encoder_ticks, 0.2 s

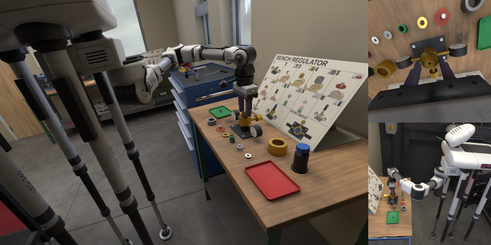R joints -56 100 90 120 -99 -86 -62, 660 -30 948, 0 0 -100, 1 100 0, 45. Torso joints 653. Base. Camera 309 -633 1282, 12 88 -46, 96 -22 -17
1410,3185,3069,3409,925,1075,1338,45,653,0,0,2048

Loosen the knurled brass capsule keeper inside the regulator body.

1411,3169,3072,3411,942,1070,1460,45,653,0,0,2048
